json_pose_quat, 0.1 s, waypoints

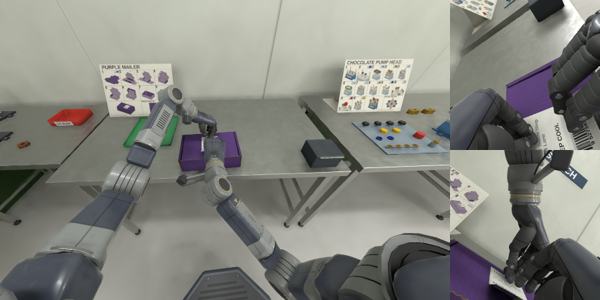R 563 8 899, 74 1 -67, 67 -2 74, 12, tips 15 32 124, 21 58 125, 4 60 125, -13 58 121, -27 59 109. L 643 10 889, 0 -1 -100, -26 96 -1, 0, tips 13 -48 121, 21 -48 125, 4 -50 125, -13 -51 122, -27 -52 109. Base. Head -6 45. Camera 114 -8 1329, 71 -7 -70, -10 -99 0
{"right": {"position": [0.563, 0.008, 0.899], "rotation": [0.281, 0.651, 0.641, 0.295], "gripper": 0.012, "thumb": [0.015, 0.032, 0.124], "index": [0.021, 0.058, 0.125], "middle": [0.004, 0.060, 0.125], "ring": [-0.013, 0.058, 0.121], "little": [-0.027, 0.059, 0.109]}, "left": {"position": [0.643, 0.010, 0.889], "rotation": [0.000, -0.133, 0.991, -0.005], "gripper": 0.000, "thumb": [0.013, -0.048, 0.121], "index": [0.021, -0.048, 0.125], "middle": [0.004, -0.050, 0.125], "ring": [-0.013, -0.051, 0.122], "little": [-0.027, -0.052, 0.109]}, "base": [0.000, 0.000, 0.000], "head": [-0.102, 0.779]}

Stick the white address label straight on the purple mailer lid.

{"right": {"position": [0.548, 0.010, 0.899], "rotation": [0.281, 0.650, 0.641, 0.295], "gripper": 0.018, "thumb": [0.016, 0.028, 0.124], "index": [0.021, 0.061, 0.125], "middle": [0.004, 0.061, 0.125], "ring": [-0.013, 0.062, 0.121], "little": [-0.027, 0.064, 0.109]}, "left": {"position": [0.643, 0.012, 0.883], "rotation": [-0.001, -0.134, 0.991, -0.002], "gripper": 0.001, "thumb": [0.015, -0.054, 0.118], "index": [0.021, -0.044, 0.123], "middle": [0.003, -0.048, 0.124]}, "head": [-0.100, 0.778]}
